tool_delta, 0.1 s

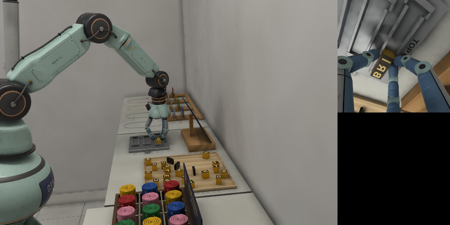R -63 489 1462, 0 100 3, 100 0 10, 19, tips 0 -35 146, 7 4 147, -8 4 147. Base. Camera 1326, -2 25 97, 100 6 0

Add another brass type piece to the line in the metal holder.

R500503500500500500497t500500500i499500500m502498500 B500500500
